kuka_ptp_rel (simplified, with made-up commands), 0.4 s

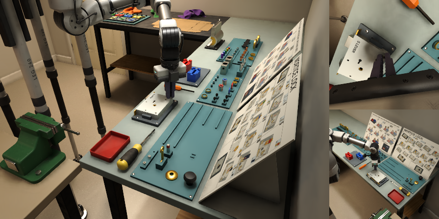R joints -65 100 100 125 88 76 164, 632 27 43, 0 0 -100, 68 73 0, 8. Torso joints 625. Camera 967 -723 529, -36 75 -56, 91 42 -2

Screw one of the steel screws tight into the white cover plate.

PTP_REL {A1 -0.05, A2 0.06, A3 -0.03, A4 0.11, A5 0.01, A6 -0.02, A7 0.00}
GRIP(22.8)
